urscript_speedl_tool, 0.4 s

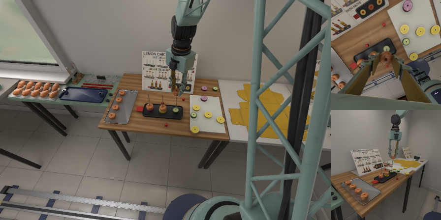R 69 556 601, -1 100 0, 74 0 -67, 45. Camera 786, 0 78 63, 100 0 0

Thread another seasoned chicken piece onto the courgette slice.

speedl(in_tool([0.006, 0.006, 0.010, 0.00, 0.00, 0.00]), a=5)
rq_move(197)
